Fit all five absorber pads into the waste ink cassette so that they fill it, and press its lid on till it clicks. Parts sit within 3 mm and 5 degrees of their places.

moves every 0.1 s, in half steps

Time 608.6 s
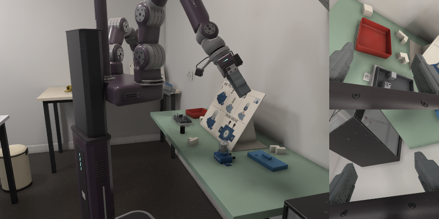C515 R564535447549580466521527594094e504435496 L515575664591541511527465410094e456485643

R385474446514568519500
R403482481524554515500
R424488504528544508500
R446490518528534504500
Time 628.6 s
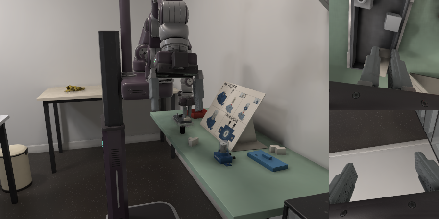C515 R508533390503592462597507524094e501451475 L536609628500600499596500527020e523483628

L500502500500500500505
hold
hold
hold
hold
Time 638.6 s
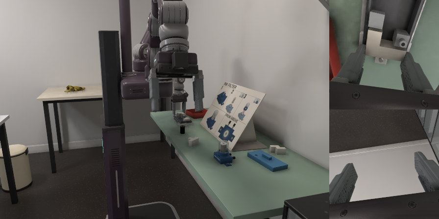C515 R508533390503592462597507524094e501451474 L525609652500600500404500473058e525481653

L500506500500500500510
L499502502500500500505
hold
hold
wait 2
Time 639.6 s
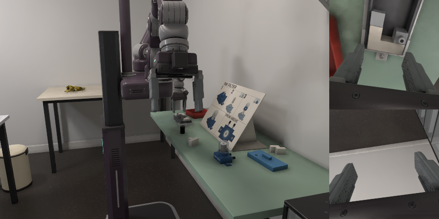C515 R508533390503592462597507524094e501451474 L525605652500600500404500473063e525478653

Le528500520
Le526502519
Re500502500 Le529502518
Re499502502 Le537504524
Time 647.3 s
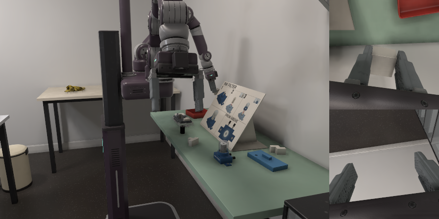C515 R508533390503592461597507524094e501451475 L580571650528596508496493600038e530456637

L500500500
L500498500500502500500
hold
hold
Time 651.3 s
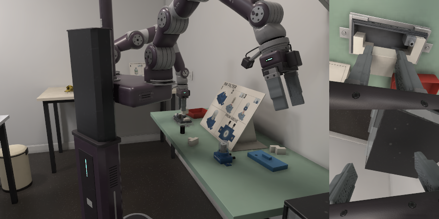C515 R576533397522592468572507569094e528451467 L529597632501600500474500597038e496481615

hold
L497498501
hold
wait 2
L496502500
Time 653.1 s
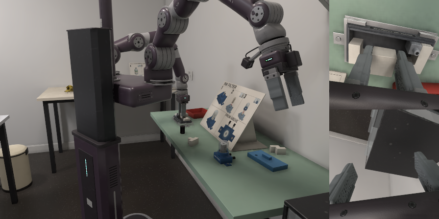C515 R576533397522592468572507569094e528451467 L528605632500600501474499597038e497487616

L500508500
L500508500
L497508501
L497508501
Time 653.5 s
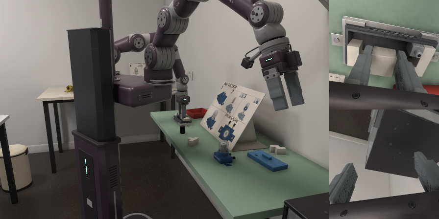C515 R576533397522592468572507569094e528451467 L529607632501600501474499597038e498489616

L497510501
L497510501
L497508501500500500510
L498504499500500500505
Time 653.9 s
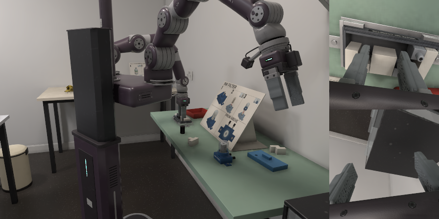C515 R576533397522592468572507569094e528451467 L529609632500600501474499597047e498491616

hold
hold
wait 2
L497484501
L498466499498498499500
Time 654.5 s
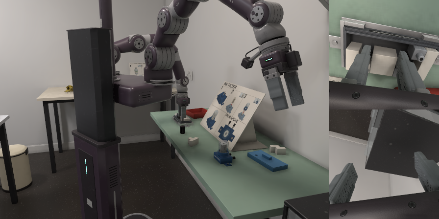C515 R576533397522592468572507569094e528451467 L529608632500600501474499597043e498490616

L505446489499492497500
L512432474502482494540
L526422448504468483540
L538422425504456474539
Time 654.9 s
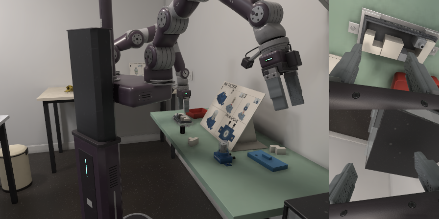C515 R576533397522592468572507569094e528451467 L532595626507600503461500592083e496477610

L546430409499444471500
L550440399490436470500
L551452393483428475500
L549466389474422481500
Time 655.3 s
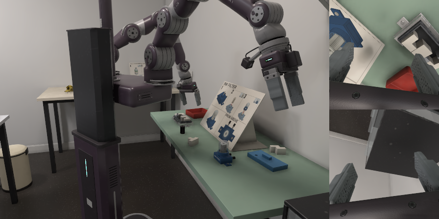C515 R576533397522592468572507569094e528451467 L543582605525597507425515564094e495465594

L545480384468420487500
L539494383466420490500
L531508380465420495500
L522520379466420497500
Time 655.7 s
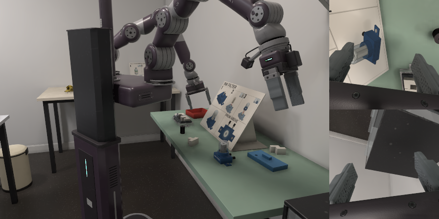C515 R576533397522592468572507569094e528451467 L551580581529596501404529504094e497466580

L508534379467422503500
L491546380471426512500
L474554384479432525500
L461556390489440536500
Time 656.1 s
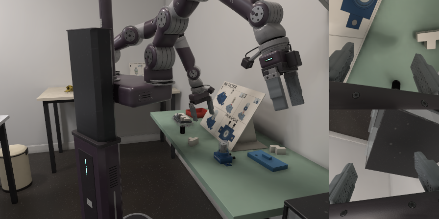C515 R576533397522592468572507569094e528451467 L550589556520598498416516448094e501475565

L455552403496454533500
L459544419500468526500
L468532442500482514500
L480520464500492504500
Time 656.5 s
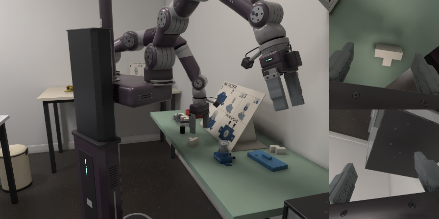C515 R576533396522592468572507569094e527451467 L542599538501600501431501427094e502485553

L489510484499498502500
hold
hold
hold
hold
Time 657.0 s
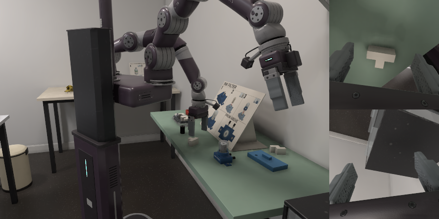C515 R576533397522592468572507569094e527451467 L541600536500600500432500427094e501487551

L493502507500498500495
L486508515
L483522520500498500495
L483534520500496500500
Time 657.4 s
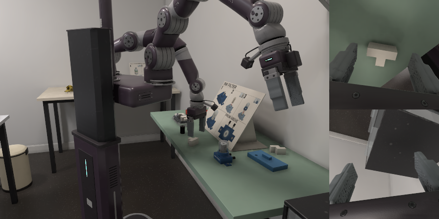C515 R576533397522592468572507569094e527451467 L539602538500600500433500426084e502487552

L488538511498496499495
L494536506
L498528503500500500500
L499518502
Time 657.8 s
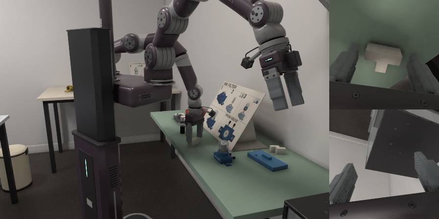C515 R576533397522592468572507569094e527451467 L537610540500600500434500425079e503493552

L498510499
L500502500
L499498502
L499498502500500500495
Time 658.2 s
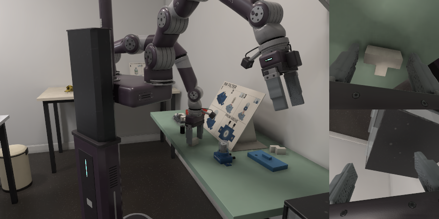C515 R576533397522592468572507569094e527451467 L537612540500600500434500425079e503494552

hold
L499498502500500500495
hold
L499498502500500500495
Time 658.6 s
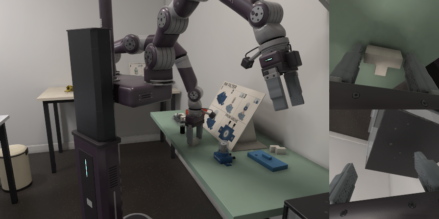C515 R576533397522592468572507569094e527451467 L537612540500600500434500425068e503494552

hold
L499498502498500499495
hold
L497500501500500500495
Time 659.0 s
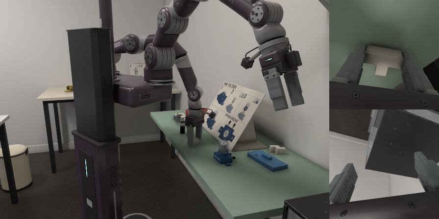C515 R576533397522592468572507569094e527451467 L537611540500600500434500425059e503494552

hold
hold
hold
L499484502
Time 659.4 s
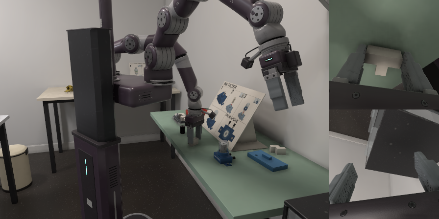C515 R576533397522592468572507569094e527451467 L537611540500600500434500425057e503494552

L499468502500502500500
L503446507499510497500
L509428513498522492500
L518412531498538480500
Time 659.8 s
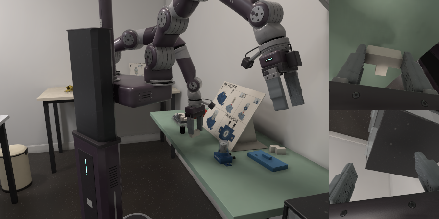C515 R576533397522592468572507569094e527451467 L539598541505600499426503433057e501484554

L528406553499552471500
L532414580504562467500
L532428596512568470500
L524446608521572478500
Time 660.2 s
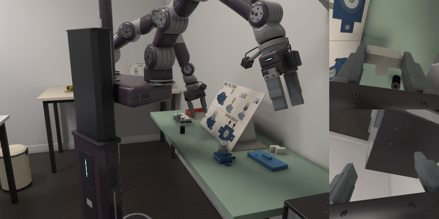C515 R576533397522592468572507569094e527451467 L546581558527596495406525476057e496467566

L517462615529576488500
L505476619532576494500
L492486621533578500500
L483498620533578504500
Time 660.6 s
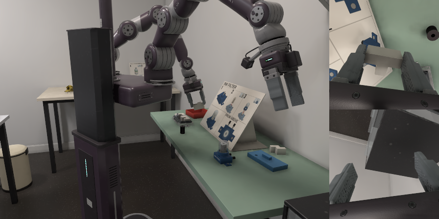C515 R576533397522592468572507569094e528451467 L546576583529596500411527537057e494462580

L473510620533578507500
L460522619529576514500
L449534614523572519500
L440548606512566529500
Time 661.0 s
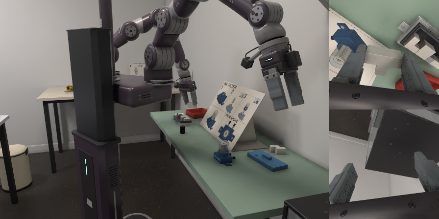C515 R576533397522592468572507569094e528451467 L538582607520598504444508582057e493464594

L437558595506558535500
L442562577501546529500
L454560558499532521500
L466548538500520512500
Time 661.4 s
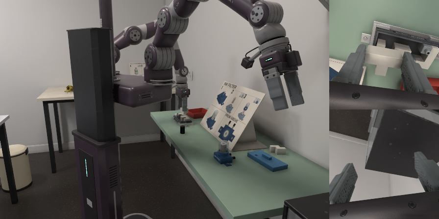C515 R576533397522592468572507569094e528451467 L527595622502600500471501596057e495475608

L479534522501510506500
L491518511501504503500
L495506504
hold
hold
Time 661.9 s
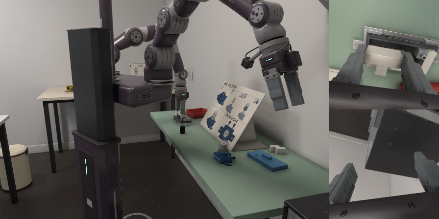C515 R576533397522592468572507569094e528451467 L526598624500600500474500597057e496479610

hold
L498502499
L497506501
L499508502
L499508502
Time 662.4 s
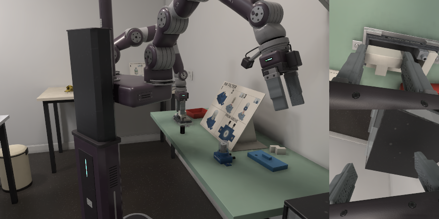C515 R576533397522592468572507569094e528451467 L526599624500600500474500597057e496480610

L497508501
L497510501
L497510501
L497508501
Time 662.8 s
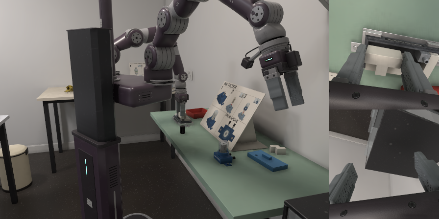C515 R576533397522592468572507569094e528451467 L526602624500600500474500597057e497482611

L498508499
L500508500
L500510500
L497508501499500497500
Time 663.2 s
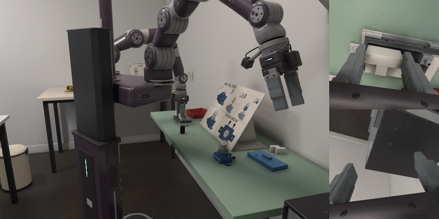C515 R576533397522592468572507569094e528451467 L526604624500600500474500597057e498484611

L497508501
L499508502
L497510501
L498510499
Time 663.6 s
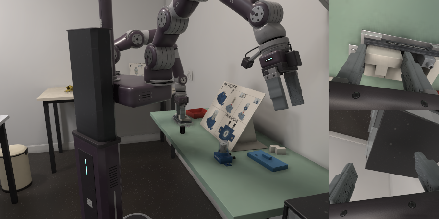C515 R576533397522592468572507569094e528451467 L526606624501600500474500597057e498486611

L498508499
L497508501
L497508501
L497510501
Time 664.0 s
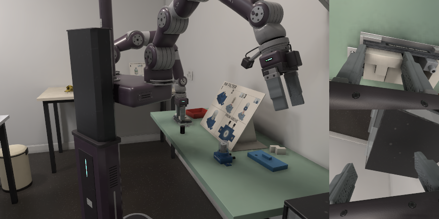C515 R576533397522592468572507569094e528451467 L526608624501600500474500597057e498488612

L497508501500500500510
L499502502500500500506
hold
hold
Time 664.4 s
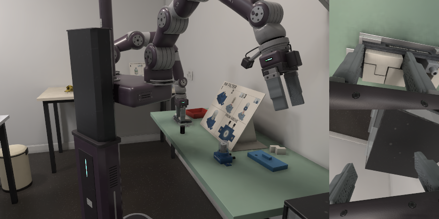C515 R576533397522592468572507569094e528451467 L526609624501600500474500597063e499489612

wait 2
R506492516500494500500 L498482499
R515484536499488502500 L497464501
R526476559498478503500 L498440503503498495500
R539472580498470506480 L497420508505498489500
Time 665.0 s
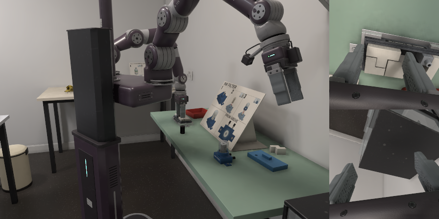C515 R580530404524592469565508575094e528448471 L526602624502600501473500596063e497482611

R549474598497460508500 L496402521510494480500
R555478608496450510500 L492392535515490472500
R557486615495444508500 L483394553514486474500
R559494616495440508500 L473406568510482480500
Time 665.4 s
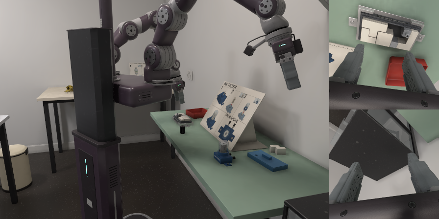C515 R592526426527593475535515592074e530443482 L524580631520597511467496594063e485462610

R561506617492436509500 L466424587509478486500
R559520616490434508500 L460440600508474491500
R557532615489434507500 L455458609507472493500
R557540612489434507500 L451474614506470494500
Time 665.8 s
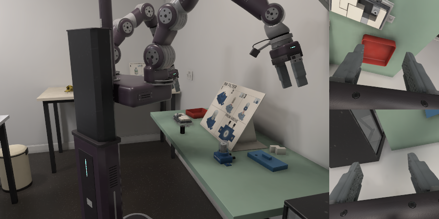C515 R605530450531593481488523596074e535443491 L517567651525595520450495586063e474454615

R555550608490432505500 L448490616505470496500
R551560603488432504500 L447502613504472498500
R548570597486436503500 L453514600503478499500
R545578590486438503500 L459522583503482499500
